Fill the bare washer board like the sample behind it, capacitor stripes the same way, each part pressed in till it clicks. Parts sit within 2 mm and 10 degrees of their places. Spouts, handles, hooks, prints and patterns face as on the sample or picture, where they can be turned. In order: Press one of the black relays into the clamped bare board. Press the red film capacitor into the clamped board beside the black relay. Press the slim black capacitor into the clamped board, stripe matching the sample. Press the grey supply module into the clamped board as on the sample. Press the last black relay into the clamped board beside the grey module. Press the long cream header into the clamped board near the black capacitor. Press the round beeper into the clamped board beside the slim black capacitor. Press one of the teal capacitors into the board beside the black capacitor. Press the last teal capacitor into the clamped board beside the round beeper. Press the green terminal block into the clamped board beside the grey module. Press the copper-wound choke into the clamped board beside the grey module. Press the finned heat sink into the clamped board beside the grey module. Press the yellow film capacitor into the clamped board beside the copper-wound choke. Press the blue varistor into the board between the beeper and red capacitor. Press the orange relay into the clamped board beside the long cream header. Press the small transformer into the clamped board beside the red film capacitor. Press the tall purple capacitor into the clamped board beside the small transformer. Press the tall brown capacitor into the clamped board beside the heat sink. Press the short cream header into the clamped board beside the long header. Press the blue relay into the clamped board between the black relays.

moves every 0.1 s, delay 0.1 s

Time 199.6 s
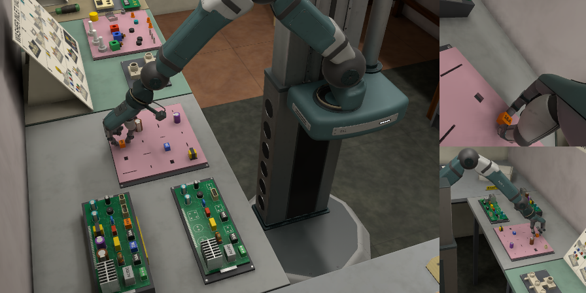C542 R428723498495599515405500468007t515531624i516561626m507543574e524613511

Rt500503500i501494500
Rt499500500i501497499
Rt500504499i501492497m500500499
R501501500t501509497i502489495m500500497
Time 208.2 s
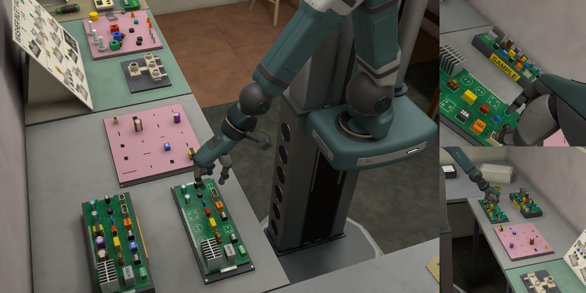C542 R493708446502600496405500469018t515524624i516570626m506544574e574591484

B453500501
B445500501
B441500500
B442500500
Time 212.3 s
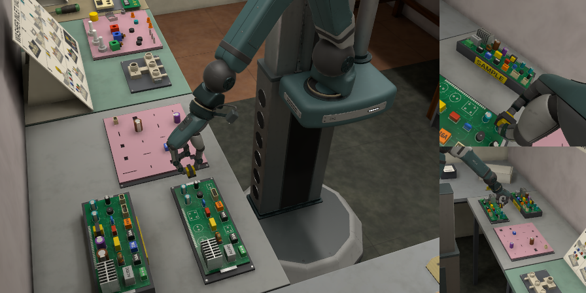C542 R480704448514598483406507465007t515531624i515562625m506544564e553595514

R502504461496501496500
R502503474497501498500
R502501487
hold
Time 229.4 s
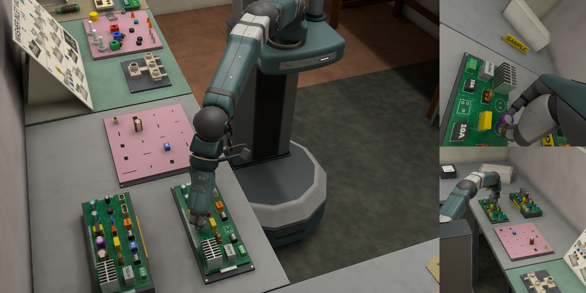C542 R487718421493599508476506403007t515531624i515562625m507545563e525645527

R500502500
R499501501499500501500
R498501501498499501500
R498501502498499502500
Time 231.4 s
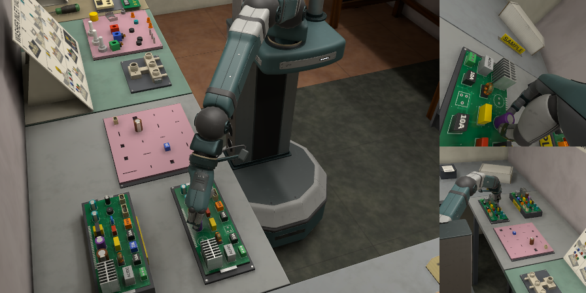C542 R485720423488599500477497403006t515532624i516561625m507545564e525640529

R500506500
R500498499
R500497499
hold
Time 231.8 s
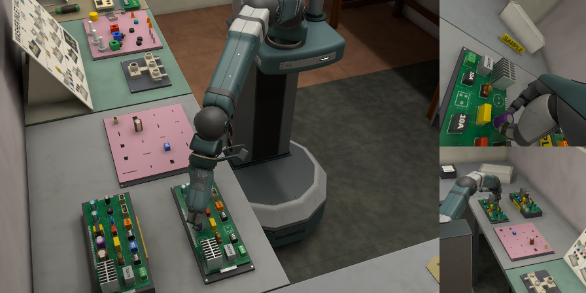C542 R485719423489599501477499403006t516532624i517561625m507545563e525639529

hold
R500499500t501515495i501485495
Rt500501500i500500501
Rt500498500i500502500
R500498500t500496500i501504500
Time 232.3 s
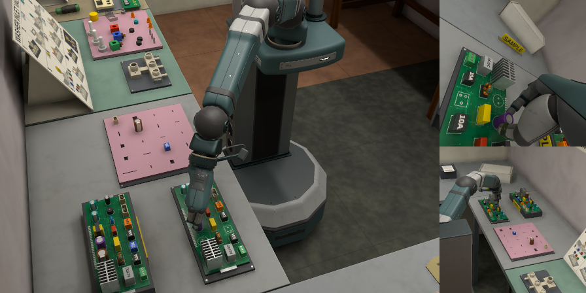C542 R485719423489599501477499403009t516530624i517563626m507545563e525639529

R500491500
R499481502
R496470509t500499500i499501500m500499504
R491464518500502500500t500495500i499505500m500499506
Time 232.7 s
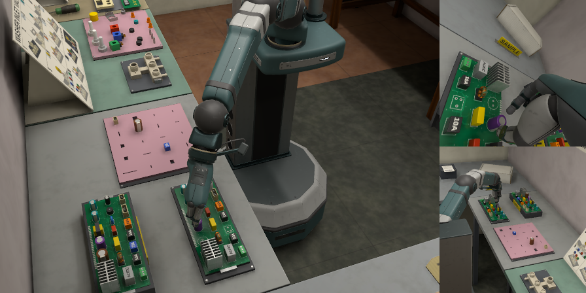C542 R485713423488599501477499403013t516527624i517566626m507545563e525637530

R483471534500504500500i499505500m500500506
R475484549501505501500i499504500m500500506
R471493556501506501500m500500505
R471498557501507501500m499500504
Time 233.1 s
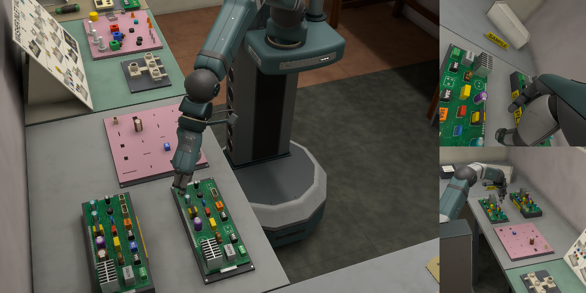C542 R476703440487599502471498404019t516523624i516571626m507544571e525623540

R471500557501508500500
R470501558502508500500m500500501
R469502558502508501500
R469503557501508501500
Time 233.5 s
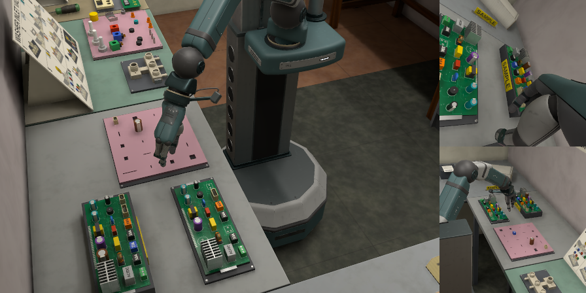C542 R464703464487599505460499408020t516523624i515571626m506544574e523611553

R469503558501509501500
R469503558502509501500
R470503558502510500500
R470504557501510500500
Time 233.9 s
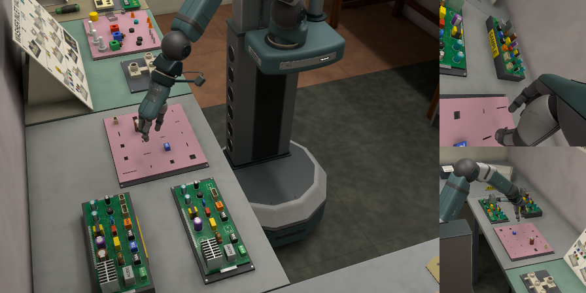C542 R450704491486599508447500415020t516523624i515571626m506544574e521604567

R471503555501510501500
R473502550501509501500
R479502539501507500500
R486502526501504500500
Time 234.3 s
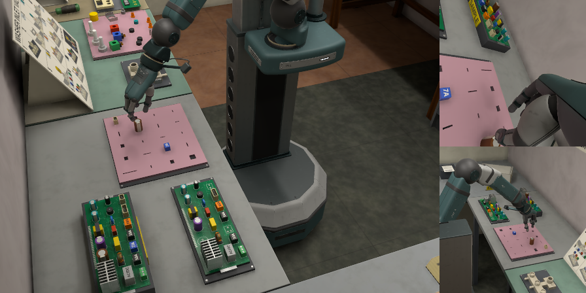C542 R440706512487599511436500423020t516523624i515571626m506544574e519601574

R492501514501502500500
hold
hold
hold
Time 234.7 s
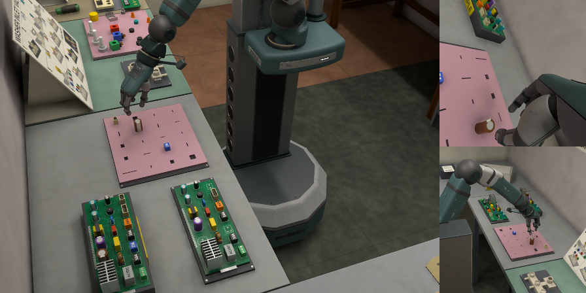C542 R438706515487598512435500424020t516523624i515571626m506544574e518601575

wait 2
R500506500
R500514501
R501521501
R501525500
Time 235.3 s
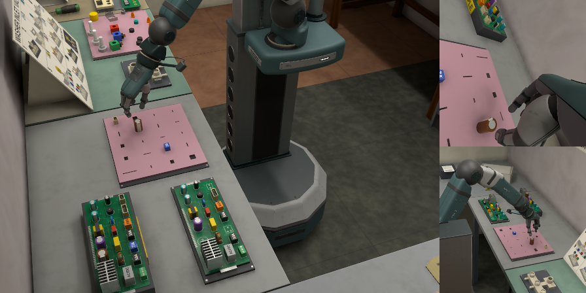C542 R438709515487598512435500424020t516523624i515571626m506544574e517602575

R500521500
R500514500t500504501i500494500
R500507500
R501504500t500504500i500494499
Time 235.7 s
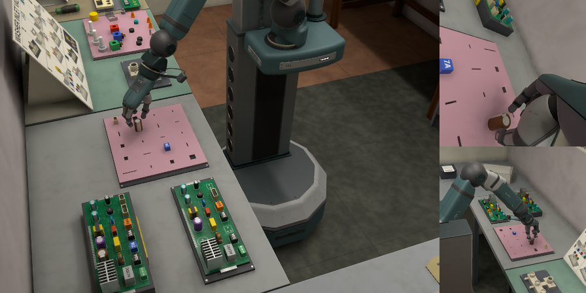C542 R438717515487598512435501424019t516523624i515570626m506544574e513605572

R500502500t499506500i500494500
R500501500i500495500
Rt500501500i500499500
Rt501504498i501496498
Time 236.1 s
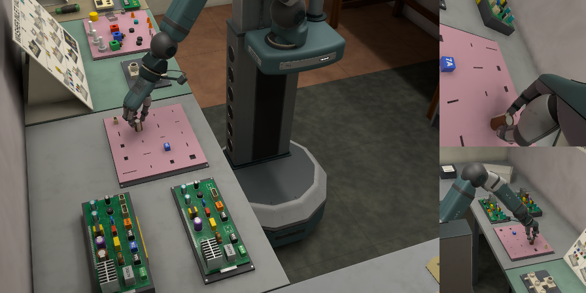C542 R438718515487598512435500424011t515528625i515564626m506544574e513606571

Rt501509497i501491497m500500497
Rt501512496i501489496
R500498500t501511497m500500497
R500489500t501511497i502489497m500500497
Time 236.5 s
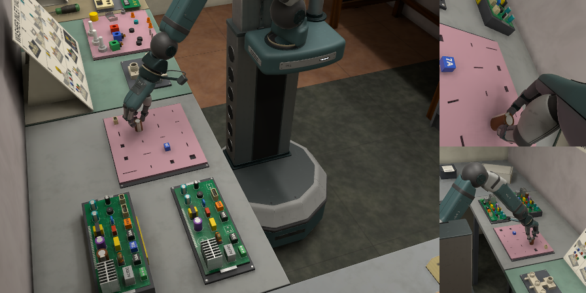C542 R438718515487598512435501424009t516529624i515563625m507544572e513606571

R501478499m500500497
R504465493499500500500m500500497
R508458482498499499500
R516467464497498496500m500500497
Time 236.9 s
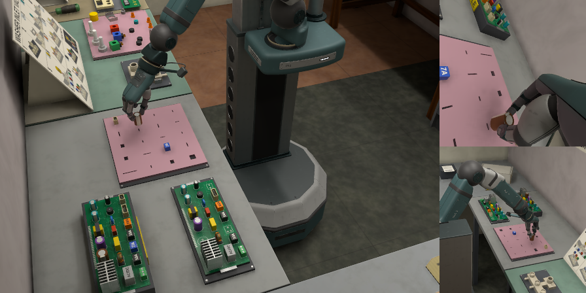C542 R439707513487599510435500424009t516529624i516563625m507544568e519601575

R523482448496498495500
R528494440496498494500m500500497
R529497438495498494500
R529500438495499494500m500501498
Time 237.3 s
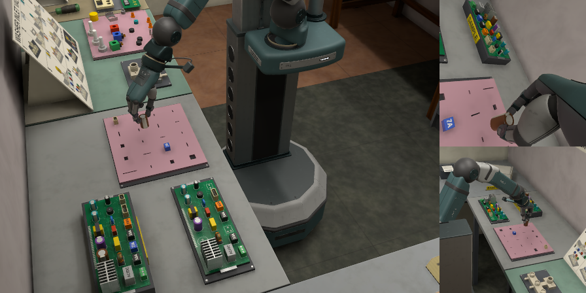C542 R448700495494600506437500423009t516529624i516563625m507544565e521602569

R529501437496499494500
R530502437496499494500
R530503438496500494500
R530503438496501493500
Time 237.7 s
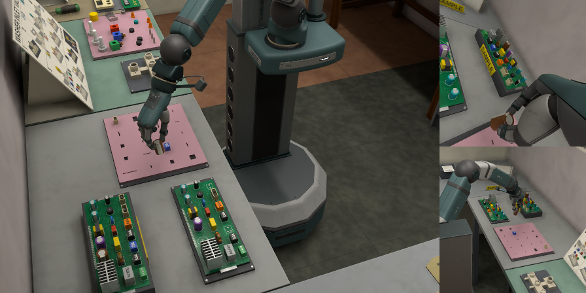C542 R460700468503600500438502421010t516529624i516563625m507545563e521609557

R529504437496501493500
R529504437496501494500
R529503439497502494500
R528503441497502494500
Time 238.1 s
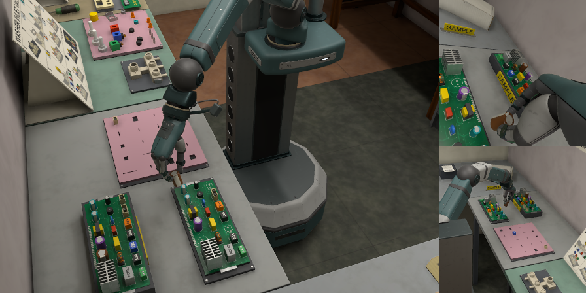C542 R473702441513599495437504422010t516529624i516563625m507545563e522622542

R525503446497502494500
R519503458498502496500
R513502472498501497500
R507500486
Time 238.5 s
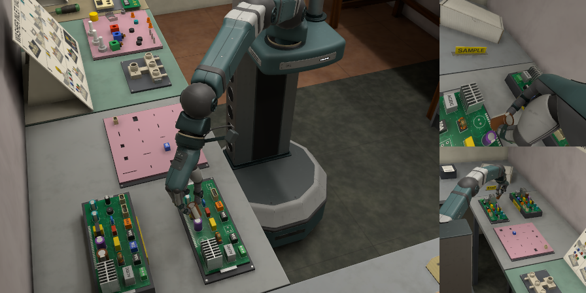C542 R483703419521598493436508424010t516529624i516563625m507545563e523643528

R503499495
hold
hold
R500508499
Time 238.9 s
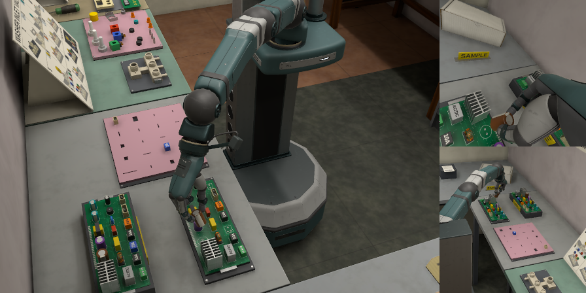C542 R485703415522597492435508424010t516529624i516563625m507545563e523648526

R500517498500499501500
R500526498
R500528499500499501500
R500523500
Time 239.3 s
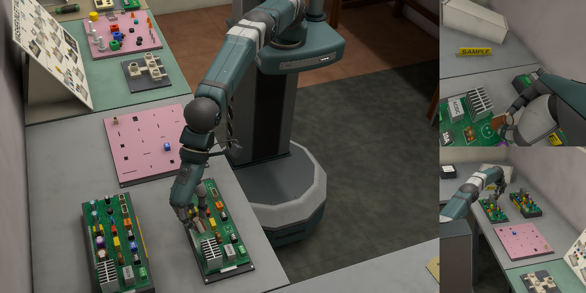C542 R485711415521597492436507423010t516529624i516563625m507545563e523652525

R500514500
R500508501
R500505501
R500503500
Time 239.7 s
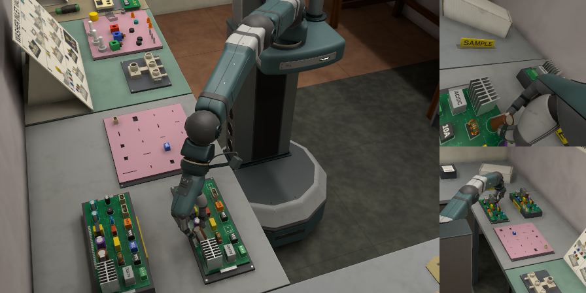C542 R485717415521597492437507423010t516529624i516563625m507545563e523653525

R500503499
R501503499
R502502499
R502502499500501499500
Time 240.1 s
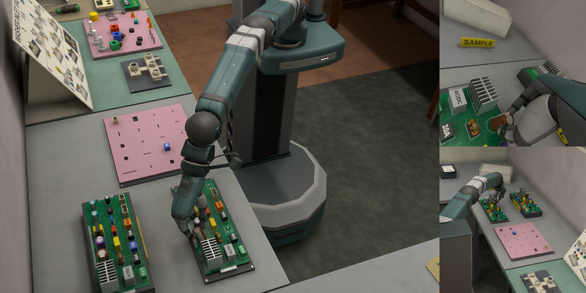C542 R485717414521597492437507423010t516529624i516562625m507545563e523653525

R502501498
R503501499499501500500
R503501499497501500500
R502501500497501501500
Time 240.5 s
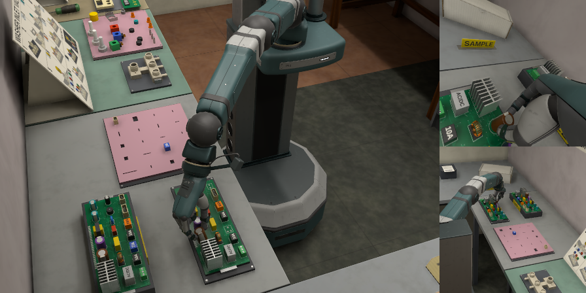C542 R486717414521597491436507423010t516529624i516562625m507545563e523653525

R502501500496500501500
R502501500496501501500
R502500500496501501500
R503501500497500501500
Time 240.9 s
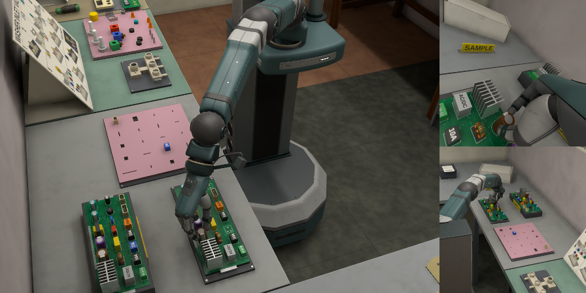C542 R487717414520597485435502424010t516529624i516562625m507545563e524647526

R503502500497500501500
hold
hold
hold
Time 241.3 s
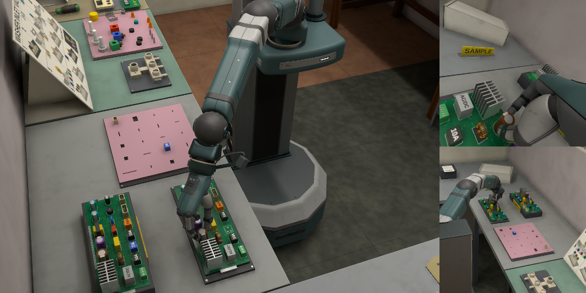C542 R488717414519596481435498424010t516529624i516562625m507545563e525644527

R501505500t502518495i503482493
R502509500t503528490i505473488
R502513500t503529489i505472487
R501516501t503529489
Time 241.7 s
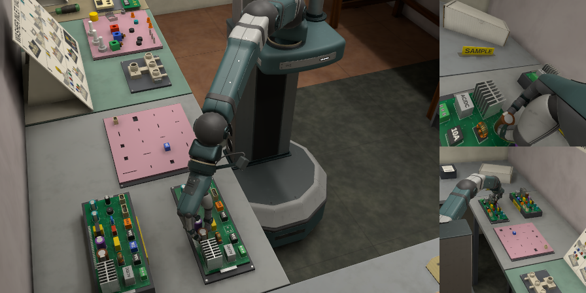C542 R488718414519596480435497424009t516530624i515561625m507545563e525645527

R501516501
R501514501
R501506500
R500498499
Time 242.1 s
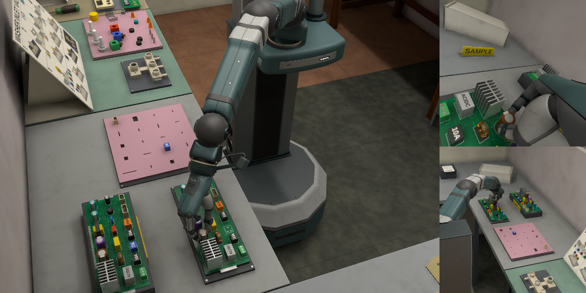C542 R488718414519596480435496424008t516530624i515562625m507545563e525644527

R500497499
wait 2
Rt501515495i502486495
R500499500t500501500i500499500
Rt500498500i500502500
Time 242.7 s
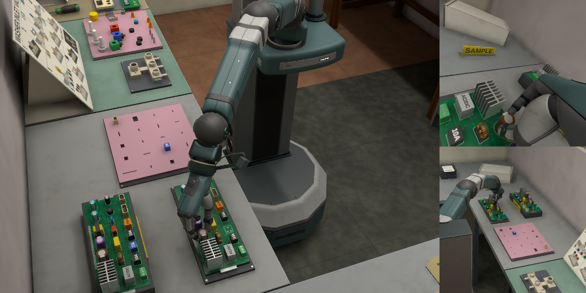C542 R488718413519596481435498424009t516529624i515562625m507545563e525645527

R500498500t500496500i500504500
R500490500
R499480503
R490474518500502500500i500501500m500499504
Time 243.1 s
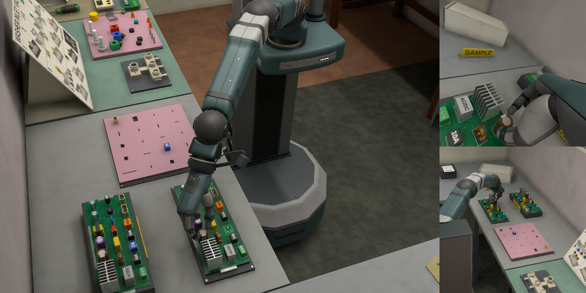C542 R488715413519596481435498424015t515525624i515566625m507545563e525644527

R479475535501504501500t500501500i500501500m499498511
R471481548501505501500t500508499i501494499m499499509
R467490555502505501500t500503500i500499500m500500506
R465496558503506501500t500510498i501491498m500501501
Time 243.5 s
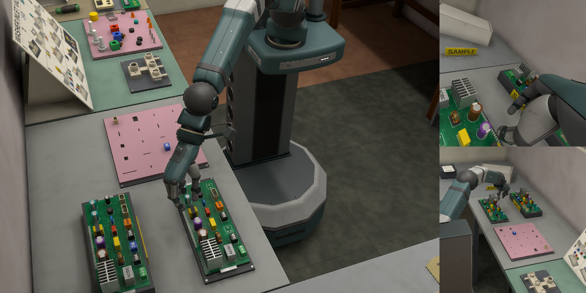C542 R478706429517597480431497428010t515529624i516564625m506543572e524629536

R464499559503506501500t500498501i500502501m500500501
R464501559503507501500t501509498i501492498m500500499
R464501559502507501500t500495501i499504501m500500501
R463501559502508501500
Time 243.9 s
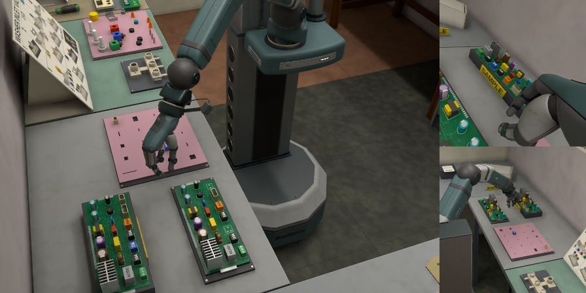C542 R463705454513598482424498435002t516534623i516560624m506543573e520616549

R463502560503508501500
R462503560503508501500
R463503559503509501500
R463503559503509501500
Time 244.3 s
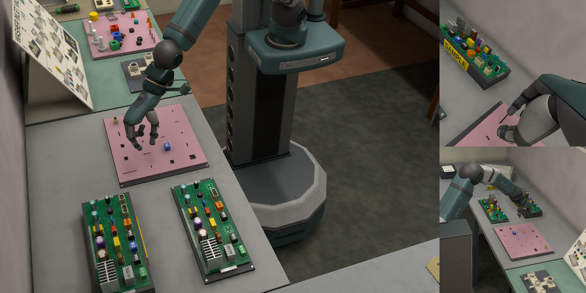C542 R448706480509598484416499445011t515528624i515565625m506544574e517609560

R463503560503509501500
R462502560503510501500
R463502560503510500500
R465503558503509500500
